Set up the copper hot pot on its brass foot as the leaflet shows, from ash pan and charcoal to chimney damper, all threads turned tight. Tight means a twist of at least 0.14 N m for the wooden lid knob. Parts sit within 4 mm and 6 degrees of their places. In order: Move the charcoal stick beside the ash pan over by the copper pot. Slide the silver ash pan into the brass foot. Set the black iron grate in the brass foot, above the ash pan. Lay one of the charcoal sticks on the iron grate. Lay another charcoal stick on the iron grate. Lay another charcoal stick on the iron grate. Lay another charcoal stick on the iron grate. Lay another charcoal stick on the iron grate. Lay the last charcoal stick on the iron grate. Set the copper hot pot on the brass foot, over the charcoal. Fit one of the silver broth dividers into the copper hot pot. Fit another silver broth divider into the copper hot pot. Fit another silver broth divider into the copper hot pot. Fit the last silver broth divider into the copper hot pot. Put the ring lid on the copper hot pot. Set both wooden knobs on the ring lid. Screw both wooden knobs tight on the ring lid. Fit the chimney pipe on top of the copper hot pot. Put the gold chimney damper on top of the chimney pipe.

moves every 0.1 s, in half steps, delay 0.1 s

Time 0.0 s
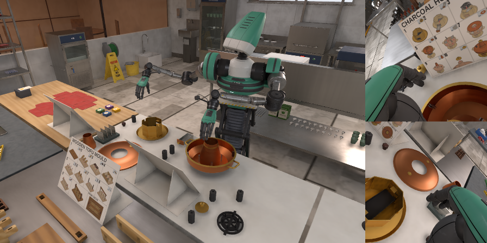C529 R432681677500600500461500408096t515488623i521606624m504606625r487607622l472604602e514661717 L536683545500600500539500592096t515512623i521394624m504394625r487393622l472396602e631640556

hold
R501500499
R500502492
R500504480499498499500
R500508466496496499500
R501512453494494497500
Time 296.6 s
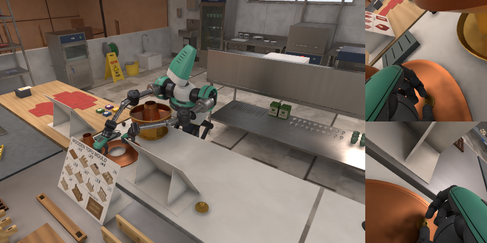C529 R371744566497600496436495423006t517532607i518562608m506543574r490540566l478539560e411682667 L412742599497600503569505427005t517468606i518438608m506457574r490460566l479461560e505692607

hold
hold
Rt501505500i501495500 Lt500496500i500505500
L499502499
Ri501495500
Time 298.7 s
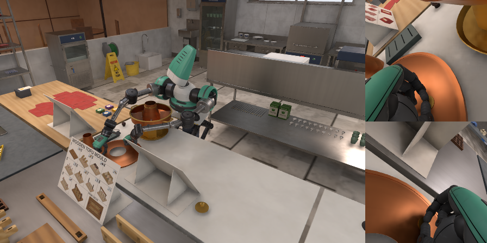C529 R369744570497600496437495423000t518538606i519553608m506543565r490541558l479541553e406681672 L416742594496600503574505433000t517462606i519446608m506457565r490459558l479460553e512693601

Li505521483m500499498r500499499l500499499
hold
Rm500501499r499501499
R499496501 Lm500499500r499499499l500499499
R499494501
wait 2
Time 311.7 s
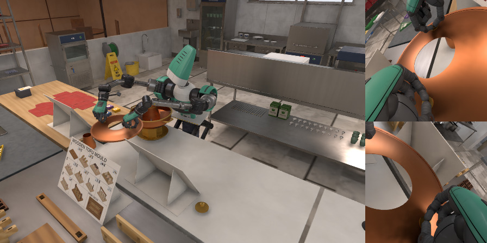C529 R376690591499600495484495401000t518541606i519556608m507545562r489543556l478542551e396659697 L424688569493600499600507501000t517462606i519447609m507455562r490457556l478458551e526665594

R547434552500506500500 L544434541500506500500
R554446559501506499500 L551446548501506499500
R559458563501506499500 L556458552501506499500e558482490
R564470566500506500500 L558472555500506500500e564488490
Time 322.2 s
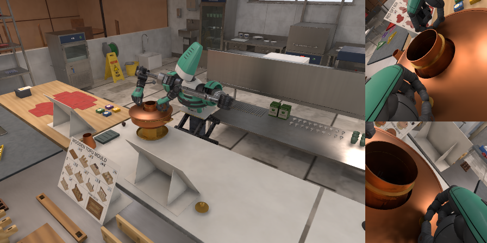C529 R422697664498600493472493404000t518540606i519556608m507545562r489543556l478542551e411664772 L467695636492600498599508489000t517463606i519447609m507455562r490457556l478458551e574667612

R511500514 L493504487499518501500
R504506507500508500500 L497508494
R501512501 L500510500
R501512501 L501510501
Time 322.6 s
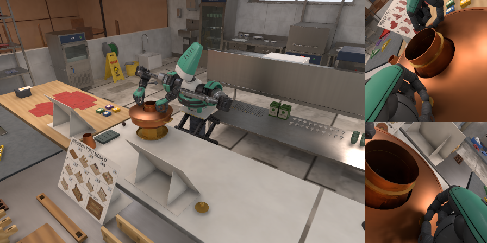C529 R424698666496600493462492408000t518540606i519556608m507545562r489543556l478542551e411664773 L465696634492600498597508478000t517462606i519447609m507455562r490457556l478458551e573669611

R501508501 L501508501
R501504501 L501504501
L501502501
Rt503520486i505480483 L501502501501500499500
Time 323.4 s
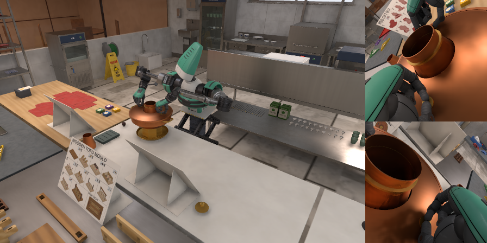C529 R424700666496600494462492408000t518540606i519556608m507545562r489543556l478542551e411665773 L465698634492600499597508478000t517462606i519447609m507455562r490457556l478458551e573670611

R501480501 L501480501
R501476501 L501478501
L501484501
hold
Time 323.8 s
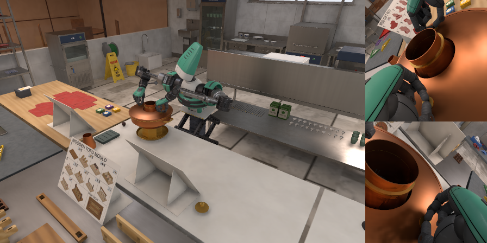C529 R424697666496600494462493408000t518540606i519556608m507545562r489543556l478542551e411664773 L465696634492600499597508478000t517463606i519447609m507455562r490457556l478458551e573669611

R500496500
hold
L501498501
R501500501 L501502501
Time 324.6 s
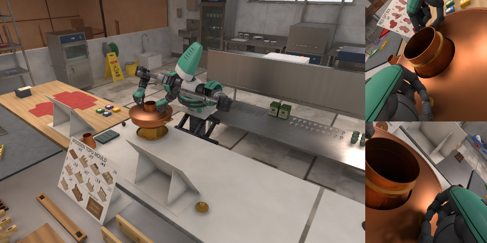C529 R423699666496600495462494408000t518540606i519556608m507545562r489543556l478542551e411665772 L465698634493600499597507478000t517463606i519447609m507455562r490457556l478458551e573670611

R501508501 L501506501
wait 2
R501504501t502515490i504484488 L500504500t503484490i504517486
Rt500505497i501494496 L500502500t501494497i501507496
R501502501t500499500i500501500 Lt500501500i500499500
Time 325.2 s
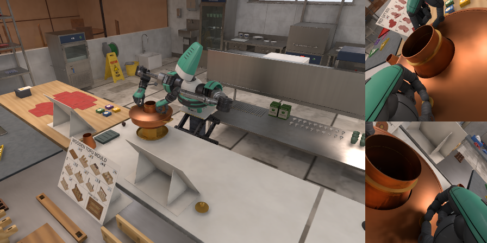C529 R424700666496600494462493408000t518540606i519556608m507545562r489543556l478542551e411664773 L465698634492600499597507478000t517463606i519447608m507455562r490457556l478458551e573670611

R501500501t500498500 L500496500e501492501
R500492500t500497500i500502500 L501472499t500502500i500497500e503482503
R500484500t500497500i500503500 L499448496t500503500i500497500
R501478501t500494500i499506500m500499502r500499501l500499501 L490448476500498500500t500506500i499492500m500501502r500501502l500501501
R501474501t500494500i499505500m500499505r501497503l500500503 L481462456500496500500t500506501i499492500m500501506r500502504l500501503
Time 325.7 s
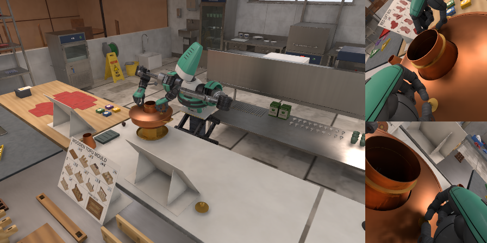C529 R424699666496600495462494408000t517538606i519559608m507545562r489543556l478542551e411664772 L465694633492600499597507478000t517465606i519445608m507455562r490457556l478458551e572667612

R500478500t500494501i499503500m500499506r500498506l500499504 L481478454500496500500t500503500r500504505l501502505
R500486500m500500506r500499504l501497504 L486486466499496499500m500500506r500502506l501502506
R500492500m500500506r500500503l501498505 L494492483m500500506r500500504
Rm500500505r500500502l500500503 Lm500500505r500499503l500500503
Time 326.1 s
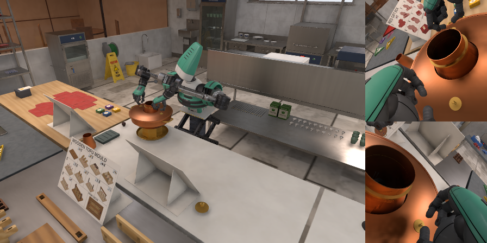C529 R424695666496600494462494408008t517531606i518563608m507544568r490540561l478540555e411663772 L462688625493600499598507481008t517469607i518437608m507457568r490460561l478460555e568666612

Rm500500502r500500502l500501503 Li500500499m500500504r500500502l500500502
Rm500500502r500500502l500500502 Lr500500502
Rr500500502 Lr500500502
Rr500500502
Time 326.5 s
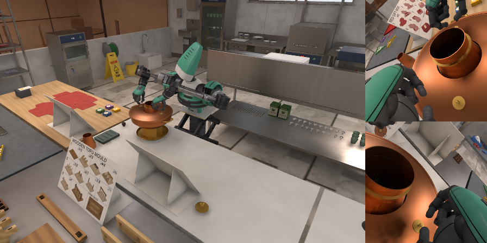C529 R424694666496600494462493408008t517531607i518563608m507544573r490540564l478539559e411663772 L462687625493600499598507481008t517469606i518437607m507457574r490460565l478460559e568666612

R500500500r500500502 L500500500l501501501
Rl501500500 L497500500
hold
R500500500 L500500500
hold
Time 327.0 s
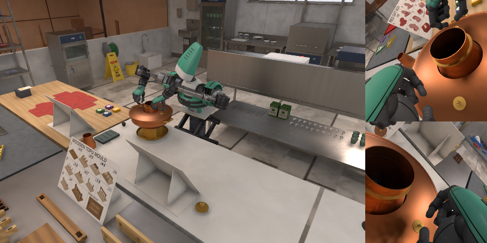C529 R424694666496600494462493408008t517531607i518563608m507544574r490540566l479539559e411663772 L461688624493600499598507481008t517469606i518437607m507457574r490460566l479461560e568666612

R500500500
Lt500501502i499499503m500500501
Lt501507508i499491511m499499511
Lt501519517i499476517m498485535
Lt499534516i502465514m498459547
Lt499532509i504471506m500445539
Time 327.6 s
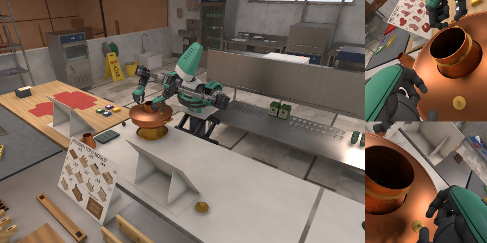C529 R423694666496600494462493408008t517531607i518563608m507544574r490540566l479539559e411663772 L461688624493600499598507481030t518481619i516420623m505452597r490460566l479461560e568666612

Lt498524501i505485500m500453518
Lt498512498i505493498m502472503
Lm501488499
hold
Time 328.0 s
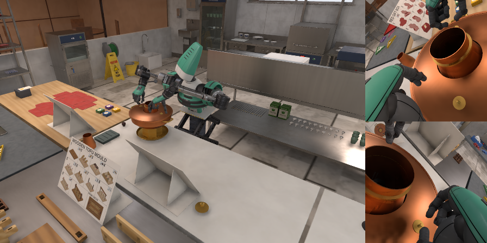C529 R423694666496600494462493408008t517531607i518563608m507544574r490540566l479539559e411663772 L461688624493600499598507481096t516511623i522396625m505397626r490460566l479461560e568666612

R500494500 L498502487500498500500t499491501i501508501m500506500
R499484501 L495508459501494499500t500485501i500514501m500512500
R496474504500502500500 L489514428501488499500t500485501i500515501m500512500
R492466509501506499500 L486520405500486497500t500488500i500512500m500512500e484504499
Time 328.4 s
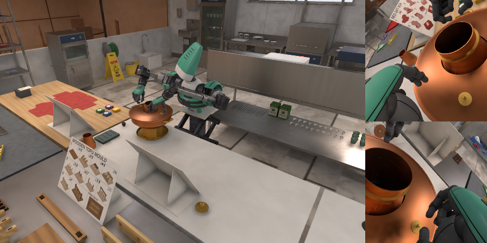C529 R423692666496600494462493408008t517531607i518563608m507544574r490540566l479539559e411662772 L461688619493600499599506484082t515501624i523405625m506403625r490460566l479461560e567667611

R485462513501510499500 L486524391500484494500t500488500i500512500m500512500e480502500
R476458519501514499500 L485524387501482496500t500493500i500512500m500512500
R472460523504516499500 L486528388500482497500t500494500i500505500m500511500
R469464523504518499500e507484507 L486534391499482496500t500496500i500504500m500505500
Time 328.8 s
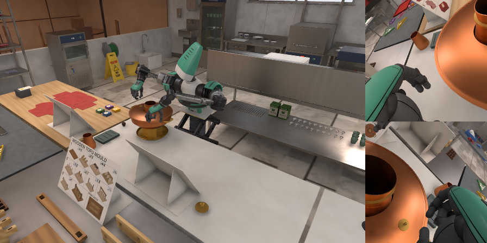C529 R419685669497600495454495411008t517531607i518563608m507544574r490540566l479539559e412661773 L457693597496600500600504496055t515489624i523420625m506417625r490460566l479461560e563668611

R471466524503518497500 L486546394499484496500m500504500
R471468524501518499500 L486558403500484497500t500496500
R471472524503518497500 L488576415499486499500t500493500i500504500m500505499l500500499
R469472523503518497500 L489588431499488499500t500499500i500501500m501500500l500499500
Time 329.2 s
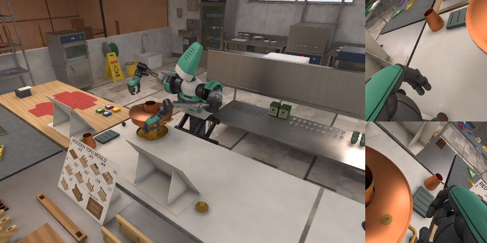C529 R413678674498600498443497418008t517531607i518563608m507544574r490540566l479539559e413659774 L455703576499600501600501507047t515485624i523422625m506423625r490460566l479461560e554671611

R473476521503518497500 L494600446499492499500e473536502
R478480520503514500500 L495606465499494499500t500502500
R482482516503512500500e497504497 L498602479i500499500
R485486513501510499500 L500584492l500501500
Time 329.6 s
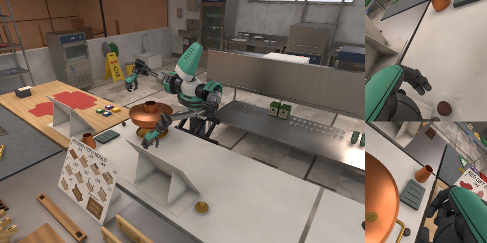C529 R407673679500600500434499425008t517531607i518563608m507544574r490540566l479539559e413659775 L453726566500600501599499513046t515484624i523423625m507423625r490459566l479460560e547682612

R489492509 L500556497
L499526501
hold
R501498501
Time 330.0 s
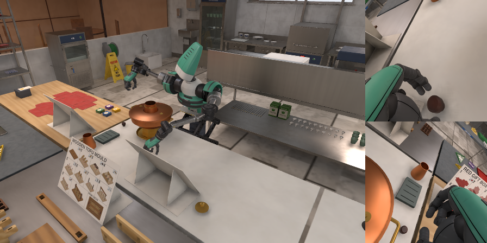C529 R406672680500600500432500427008t517531607i518563608m507544574r490540566l479539559e413659775 L453734565500600501599500513046t515484624i523423625m507422625r490460566l479461560e546685612

hold
hold
R500500500 L496510501
R500500500500502500500 L490520502501500501500
L492528500
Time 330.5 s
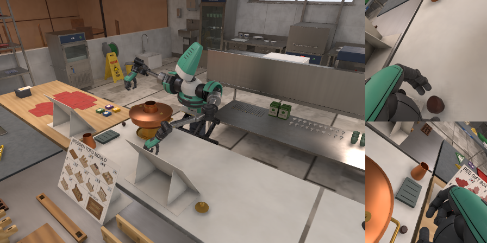C529 R406672680500600500431500427008t517531607i518563608m507544574r490540566l479539559e413659775 L452736566500600501599500513046t515484624i523423625m507422625r490460566l479461560e545686613

L497526500
L500516500
hold
hold
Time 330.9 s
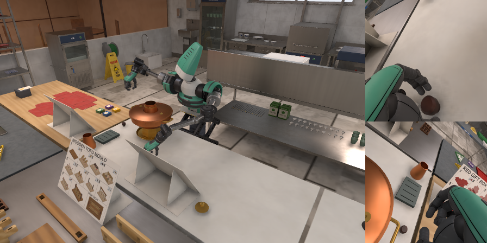C529 R406672680500600500431500428008t517531607i518563608m507544574r490540566l479539559e413659775 L451740565499600501599500513046t515484624i523423625m507422625r490460566l479461560e545688613

hold
Rt500499501i500501502m500500501
Rt501493509i499509511m499501510
Rt501481517i501524518m498513534
Rt499467516i504536514m499539548
Rt499467508i504530505m500559539
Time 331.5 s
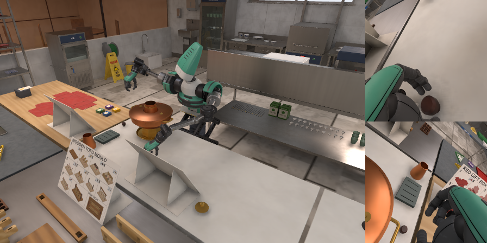C529 R406672680500600500431500428030t518519619i517580623m505547596r490540566l479539559e413659775 L451740565499600501599500513046t515484624i523423625m507422625r490460566l479461560e545688613

Rt498476501i505515500m501546519
Rt498488498i504507498m501527502
Rt498495499m501511500
hold
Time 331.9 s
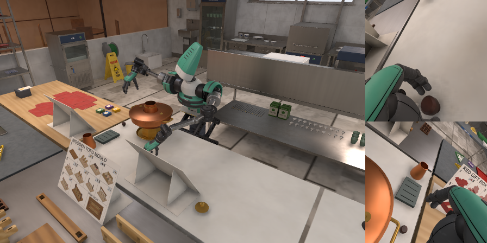C529 R406672680500600500431500428096t516489623i523604625m506602625r490540566l479539559e413659775 L451740565499600501599500513046t515484624i523423625m507422625r490460566l479461560e545688613

Rt499509501i500496500m500493500 Lt500495500i500505500m500505500
Rt500515501i500492500m500489500
Rt500513501i500492500m500489500 Lt500495500i500505500m500505500
Rt500511500m500490500 Lt500496500i500505500m500505500
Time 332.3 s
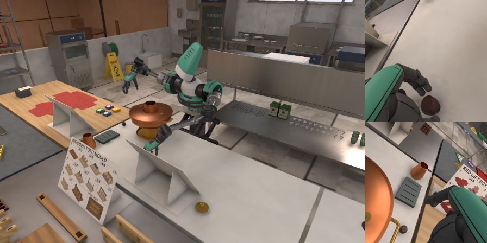C529 R406672680500600500431500428087t515496624i523597627m506598625r490540566l479539559e413659775 L451740565499600501599500513040t515481624i523426625m507426625r490460566l479461560e545688613

Rt500512500i500493499m500488500 Lt500496500i500505500m500505500
Rt500513500i500491499m500488500 Lt500496500i500505500m500505500
Ri500491500m500488500 Lt500496500i500505500m500505500
Rt500503500i500490500m500495500 Lt500495500i500505500m500505500
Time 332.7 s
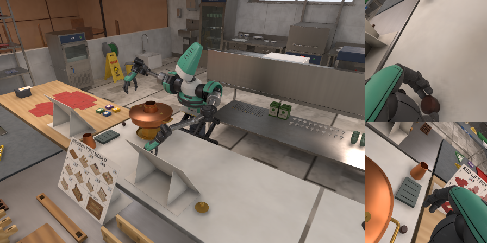C529 R406672680500600500431500428060t515511625i523587626m506585626r490540566l479539559e413659775 L451740565499600501599500513030t515476625i523432625m507432625r490460566l479461560e545688613

Rt500502500i500495500m500496500 Lt499500500i500505500m500501500
Ri500496500 Lt500498499i500501499m500502499
Rt500503499m500497499 Lt500490498i500503499m499505498r500500499l500499499
Rt500500499i500498500m500499500 Lt502482495i499506498m499508497r500500497l501500497
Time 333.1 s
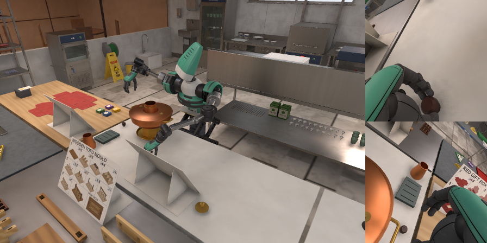C529 R406672680500600500431500428048t515516625i523579626m506578626r490540566l479539559e413659775 L451739565499600501599500513027t515477625i524436626m507433626r490460566l479461560e545688613

Rt500500499 Lt501483496
R500498500t500499500 L501498501i499507498m500508497r500500497l501499497
R497504500500496500500t500500501 L504484501499498501500r500500497l501500497
R490522499500488500500 L511460506499494501500
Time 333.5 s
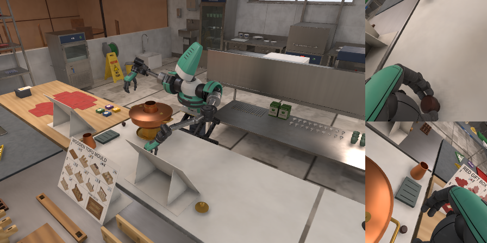C529 R406672680500600500431500428046t515516624i523577626m506577626r490540566l479539559e413659774 L451740566499600501599500513024t515474624i524435625m506433626r490460563l479461557e545688613

R482542499500480500500 L524434513500490500500r500500497l500500498
R476558499500474500500 L544418524500482500500t501484496m500509497r500500497l500500498e573450485
R473564499499468501500 L560412531500476500500t501482495i498508497m500510496l500500498e590444488
R472568497499466501500 L571414536501472501500t502480494i498509497m499511496r500499497l500499498
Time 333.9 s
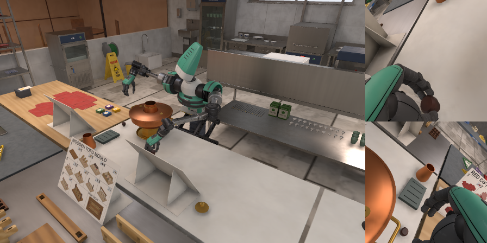C529 R403680679500600500441501419046t515516625i523577626m506577626r490540566l479539559e413664777 L456728568499600500598501520024t515474624i524436625m506434625r490460560l479461554e555682611

R469570497500466500500 L574420539503470500500i498510497
R467568496500468500500 L575420537501470499500l500499499
R470568496500468500500 L575422537501470499500r499499499l500499499
R472568497499468501500 L577422539501468499500
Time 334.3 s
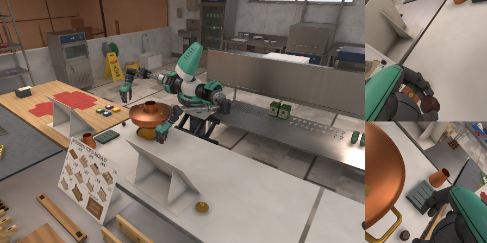C529 R396694678500600500462500408046t515516625i523577626m506577626r490540566l479539559e413671781 L471711576499600500592501540024t516474624i523436625m505434625r490459557l479460552e574673611

R469570497499466501500 L578422540501468499500e565472519
R469572497500466500500 L577422539501468499500t501480494r500498499l500499499e561472523
R470574496500468500500 L577422539501468499500
R472578495500468500500 L577422539501468499500
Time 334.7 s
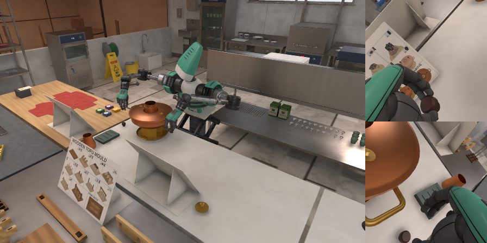C529 R390708678500600500485500401046t515516625i523577626m506577626r490540566l479539559e412675781 L487696584498600499580502560024t516474624i523436625m505434625r490458556l478459551e589668615

R473578496499470501500 L577422539501468499500
R475578497499474501500e491508483 L577424539503470497500
R482572499499480501500e493504485 L571430536503472497500
R490560499500488500500 L557442531501478499500
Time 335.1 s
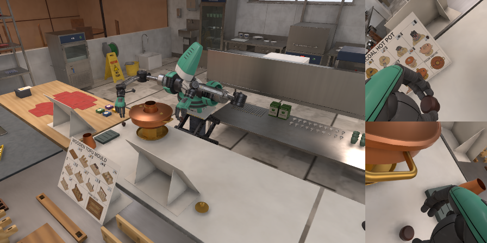C529 R384727677500600500508500400046t515516625i523577626m506577626r490540566l479539559e410677777 L505679593499600499563502578024t515474624i523436625m505434625r490457556l478458550e600665620

R496540501 L538460518501484499500
R499520501 L517480508
R500504500499500501500
L500498500
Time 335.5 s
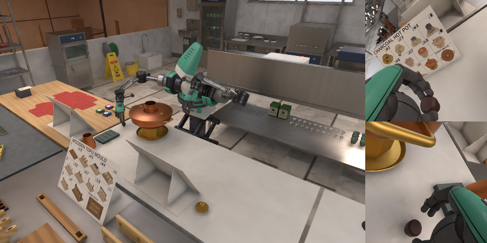C529 R383734677500600500511500401046t515516625i523577626m506577626r490540566l479539559e410678777 L512672596499600499555501584024t515474624i523436625m505434625r490457556l478458550e601664621

hold
hold
R501514501501500499500
R501530501
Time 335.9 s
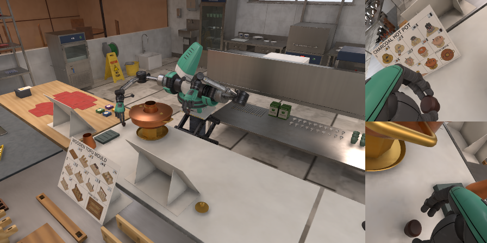C529 R383734677499600500512500401046t515516625i523577626m506577626r490540566l479539559e410678777 L512672596499600500555501583024t515474624i523436625m505434625r490457556l478458550e601664621

R503538500501498499500
R503534500501498499500
R503520500
L501500501t500480494m501510496
